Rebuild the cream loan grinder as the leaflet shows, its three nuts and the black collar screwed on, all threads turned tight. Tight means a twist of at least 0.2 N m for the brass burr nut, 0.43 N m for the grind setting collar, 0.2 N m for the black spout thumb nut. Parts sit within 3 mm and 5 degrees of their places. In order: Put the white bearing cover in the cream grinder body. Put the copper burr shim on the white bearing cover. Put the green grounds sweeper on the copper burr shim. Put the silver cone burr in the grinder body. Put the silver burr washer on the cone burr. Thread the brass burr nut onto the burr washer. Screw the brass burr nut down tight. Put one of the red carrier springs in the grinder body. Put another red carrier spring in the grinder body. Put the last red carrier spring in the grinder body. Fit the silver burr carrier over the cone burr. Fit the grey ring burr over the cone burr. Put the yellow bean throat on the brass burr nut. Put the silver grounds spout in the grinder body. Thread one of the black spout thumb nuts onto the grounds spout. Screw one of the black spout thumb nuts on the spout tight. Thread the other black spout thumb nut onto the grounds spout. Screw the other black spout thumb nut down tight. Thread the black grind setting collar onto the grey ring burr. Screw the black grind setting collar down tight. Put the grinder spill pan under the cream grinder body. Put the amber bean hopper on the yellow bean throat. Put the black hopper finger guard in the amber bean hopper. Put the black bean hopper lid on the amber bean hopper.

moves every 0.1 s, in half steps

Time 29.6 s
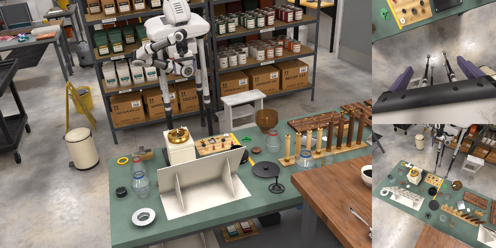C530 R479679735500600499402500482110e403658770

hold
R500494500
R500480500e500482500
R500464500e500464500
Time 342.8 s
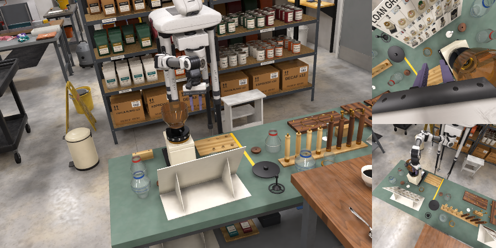C530 R494686616499598482400500506030e450649703

R592544453487482500500
R592544453489482499500
R592546453489482499500
R592546453489482499500
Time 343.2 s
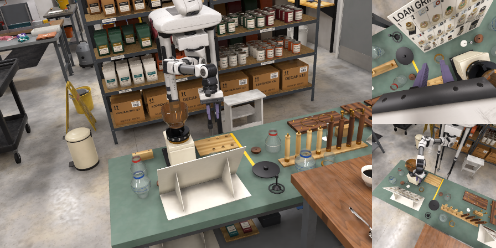C530 R514696606502597474400500493030e462655695

R590544453489482499500
R588542454489482499500
R574536463489486497500
R553526473493490498500
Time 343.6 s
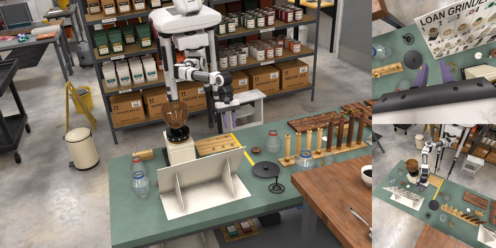C530 R532705597506595468402500481030e476661689

R526514484496494499500
R512504492
hold
hold
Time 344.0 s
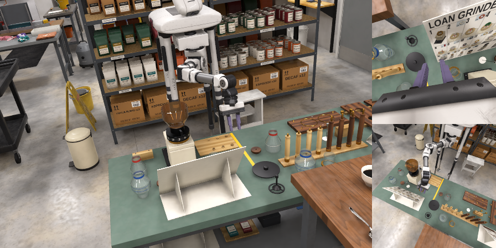C530 R536706594507594467402500478030e480662688

hold
B502503500
B508508500
B517516500
B525524500
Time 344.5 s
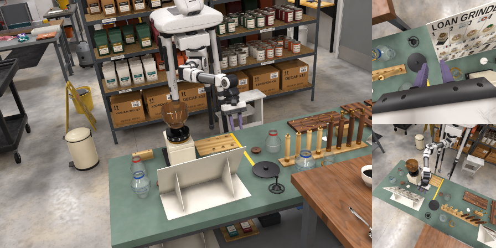C530 R539706592508594466402500478030e484662685

B532531500
B537536501
B541538501
R500502500 B541539500
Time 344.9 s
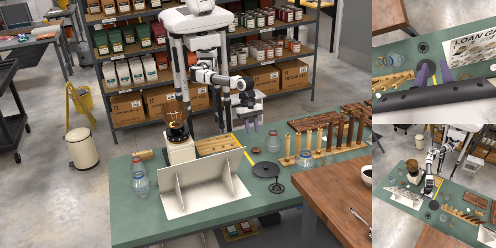C530 R557706581507594467402500478030e501662674

B540537500
B536534500
B530529500
B523522500
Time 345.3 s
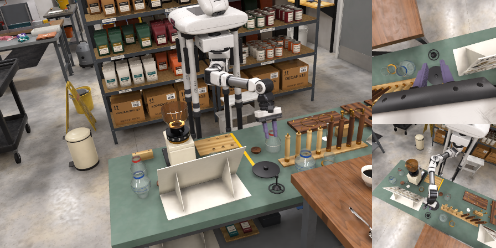C530 R575707569507594467402500478030e519662662

B515514500
hold
hold
hold
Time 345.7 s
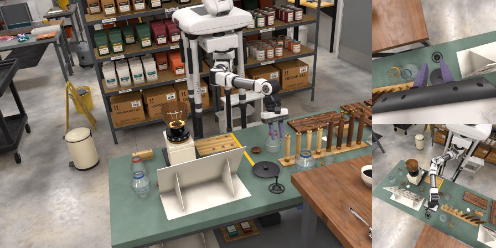C530 R579706566507594467402500478030e523662659

hold
hold
hold
hold
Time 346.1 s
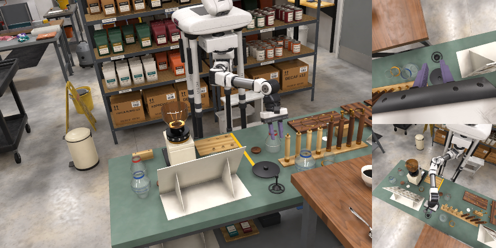C530 R579706566507594467402500478030e523662659

hold
hold
R500512500
R499528498
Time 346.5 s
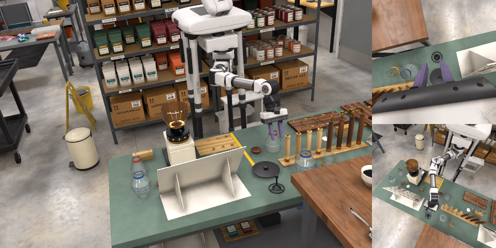C530 R579708566507594467402500478030e523662659

R501558496
R503582495
R503598497
R501600496
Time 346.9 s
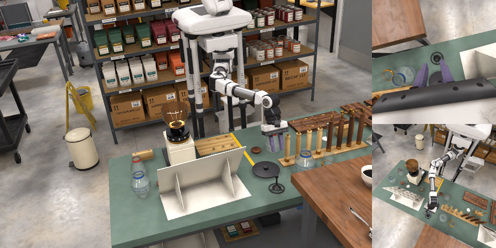C530 R580725565507594467402500478030e522670658

R501602496
R501602496
R501596498
R501582498
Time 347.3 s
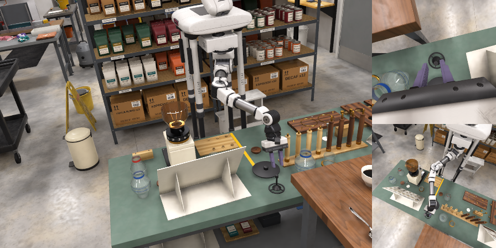C530 R580746564507594467402500478030e524681657

R502558499
R499534498
R499514498
R500504500
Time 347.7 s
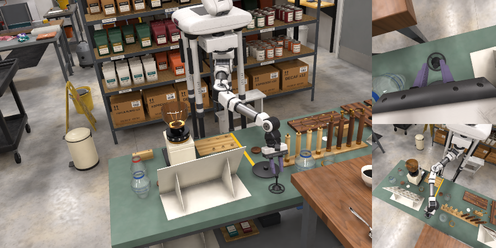C530 R580753563507594467402500478030e525685657

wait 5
R498500501
hold
hold
hold
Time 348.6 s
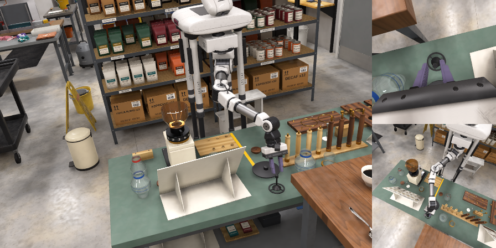C530 R579753564507594467402500478030e525685657

R500508500
R500516500
R501526502
R501534502
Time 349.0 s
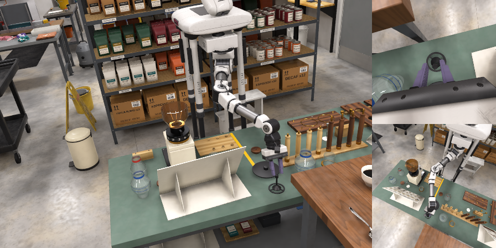C530 R580757564507594467402500478030e525687658

R499536502
R498530501
R500522500
R502516499
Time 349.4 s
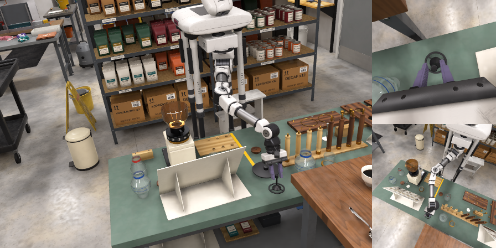C530 R579762564507594467402500478030e526690658

hold
hold
R498500501500500500470
hold
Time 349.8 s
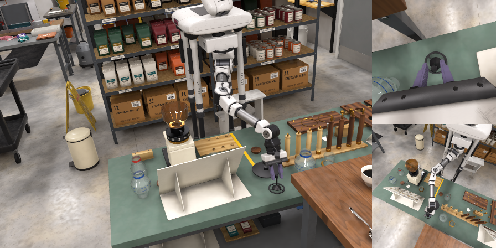C530 R579763564507594467402500478030e526690658

hold
hold
hold
hold
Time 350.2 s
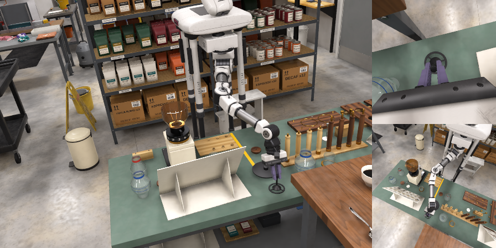C530 R579763564507594467402500478014e526691658

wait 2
R500488500
R498474501
R494450502
R489428505499502498500
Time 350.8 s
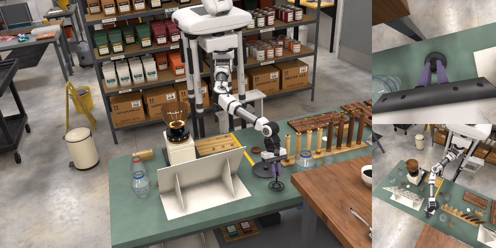C530 R579758564507594467402500478014e525688658

R482408510500504500500
R474396512502506499500
R473392515502506499500
R473390515500506500500
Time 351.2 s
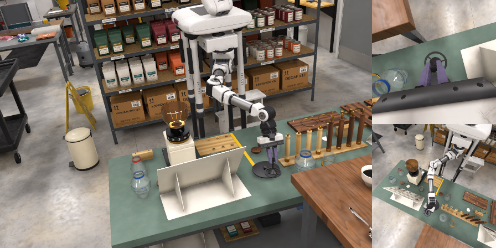C530 R574737567507594466402500482014e516676659

R473390515500504500500
R472388513500506500500
R473390515502506499500
R473390515502506501500
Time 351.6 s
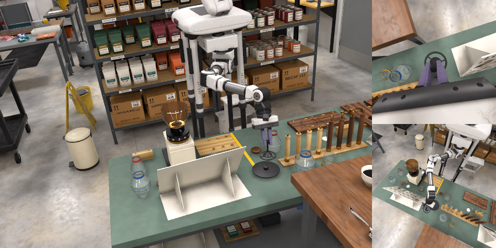C530 R569713570506594466401501486014e511663662

R471392515501506502500
R469394516500506500500
R459404523500508500500
R444420530500512500500
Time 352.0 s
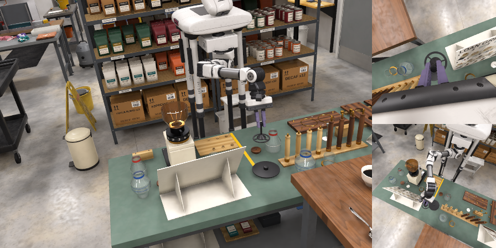C530 R562691574503594466400500490014e507652666

R429442541500516500500
R415460549502518499500e430478544
R406470556502520499500
R402474557502520499500e422498553
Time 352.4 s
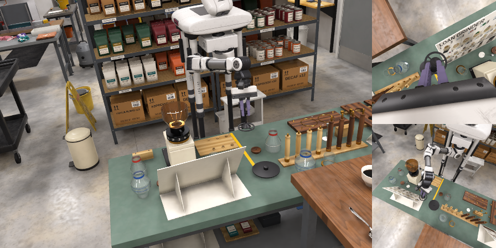C530 R545681584499594466400501503014e493646676

R402476557500520500500e426508552
R402476557500520500500e432504557
R401476558501520502500
R401474558502520501500
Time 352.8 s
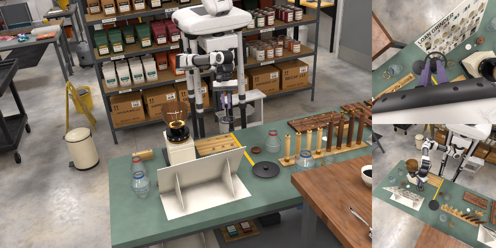C530 R524676596494594466402500518014e478646688

R403476559502522499500
R403476559502522499500
R401476558500520500500
R402474557500520500500
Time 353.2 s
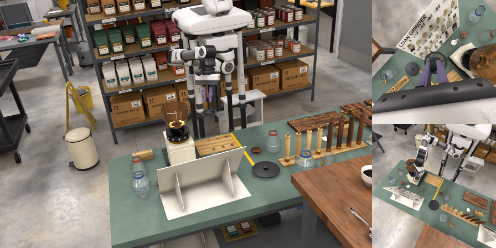C530 R503671608489594467405500532014e468644703

R403476559500520500500
R403476559502522499500
R402476557502522499500
R402476557501520502500
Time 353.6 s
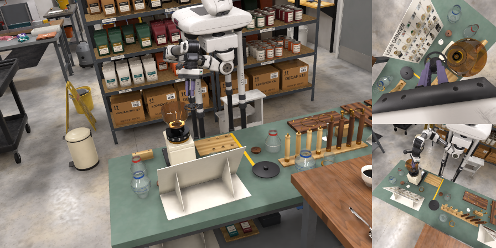C530 R483666621485594470412501547014e461643718

R404478557501520502500
R412484554500520500500
R430502544500516500500
R451520530500510500500
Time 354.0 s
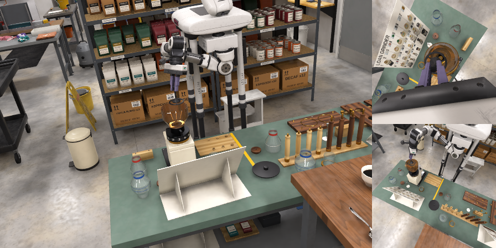C530 R465663632481594472419501558014e458643731

R475526514
R491524505
hold
hold
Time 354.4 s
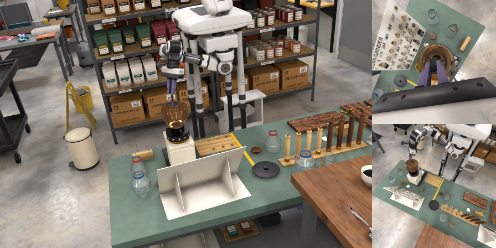C530 R461668634480594472420500560014e456645733

R502500499
hold
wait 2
R500510500
R500522500
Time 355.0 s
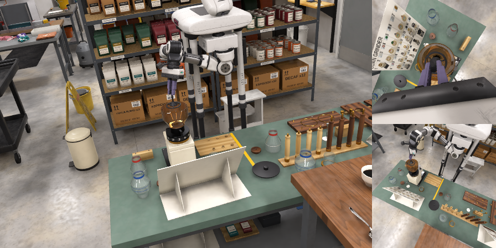C530 R461669634480594472420500560014e456646733

R500540500
R500556500
R500566500
R502568499
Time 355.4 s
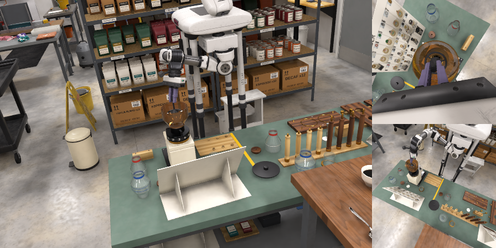C530 R461681634480594472420500560014e454651735

R502566499
R502562501
R502550501
R500536500
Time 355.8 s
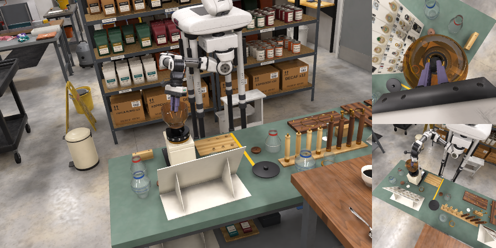C530 R461693634480594472420500560014e452657736

R500524500
R500518500
R500512500
R500506500
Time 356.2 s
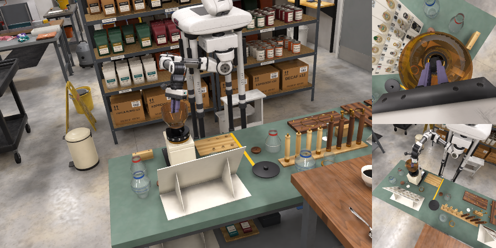C530 R461696634480594472420500560014e452659736

hold
hold
R500504500500502500512
hold
R500504500500500500500
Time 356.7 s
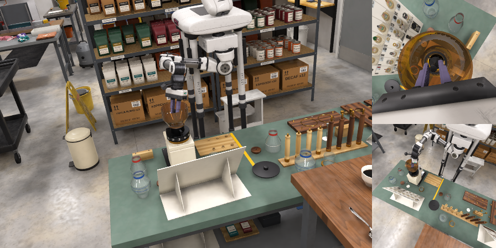C530 R462696634479594473420500560026e452659736

hold
R500492500
R500476500
R498450501
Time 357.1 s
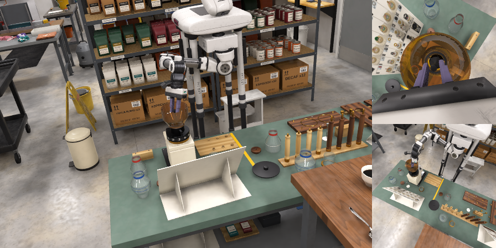C530 R461693634479594473420500560026e452658736

R498424499
R508412498500498500500
R523418493500496500500
R544444487500490500512
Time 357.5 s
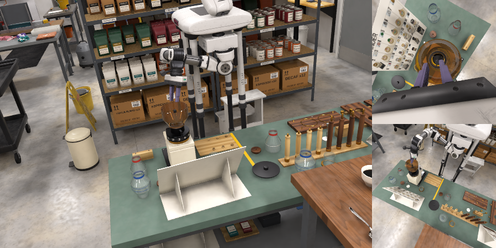C530 R465676633480594472419500558026e455650734

R569480479500484500500
R589512475502480499500
R598530472500478500500
R598544472500478500500
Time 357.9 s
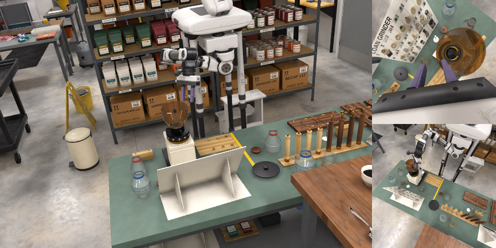C530 R483679627484594469411500546038e457648726

R595554475500478500500
R589562477500480500500
R587566477499480498500
R583570479499480498500
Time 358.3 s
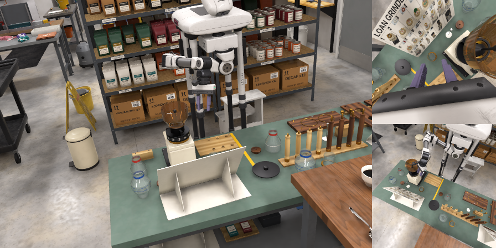C530 R502692622489594468405500532038e458653717

R583572479499482498500
R583572477500482500500
R583570477500480500500
R583570479500480500500e520538444
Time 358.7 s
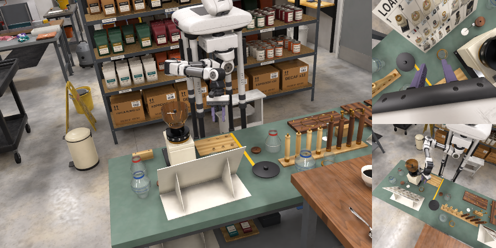C530 R520707617494594467402500518038e461659705

R583572479499482498500
R583572479499482498500
R581570479500482500500
R581570479500480500500
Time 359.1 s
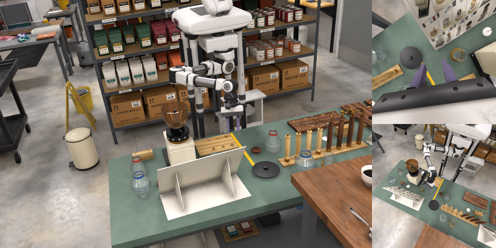C530 R537723613498594466400500505038e468666693

R583570479498480501500
R583572479498482499500
R581572479500482500500
R581572479500482500500
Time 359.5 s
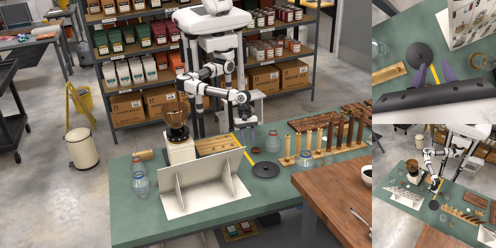C530 R554738608503594466400500491038e477674681

R584570481500480500500
R578572482499482498500e554548458
R570574483499484498500e550552466
R550578487500488500500
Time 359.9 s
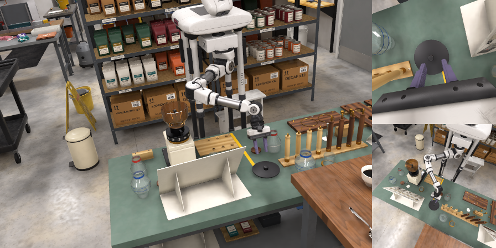C530 R570754604507594467402500479038e489683672

R531578493
R514568498498498499500
R504550499
R500528500
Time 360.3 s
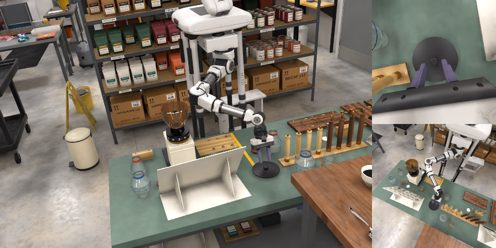C530 R573767603508594467403500477038e493691670

R500510500
hold
hold
R501506496
R502512493
